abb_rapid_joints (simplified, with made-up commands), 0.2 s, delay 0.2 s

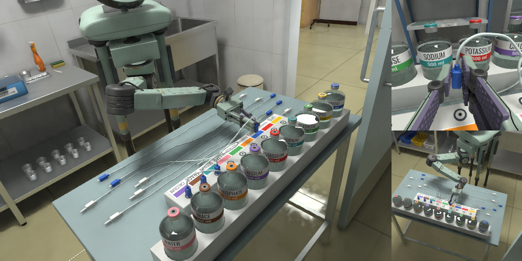R joints 24 106 -99 136 13 -91 -68, 705 296 139, 95 29 -13, 28 -96 -7, 14. Torso joints 584. Base. Camera 1464 -99 666, -82 21 -53, 31 94 -12
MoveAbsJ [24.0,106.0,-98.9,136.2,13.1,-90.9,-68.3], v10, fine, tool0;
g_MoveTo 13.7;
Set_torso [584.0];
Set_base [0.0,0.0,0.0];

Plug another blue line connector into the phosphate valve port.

MoveAbsJ [23.0,104.4,-107.9,137.5,2.5,-91.8,-67.3], v200, fine, tool0;
g_MoveTo 0.0;
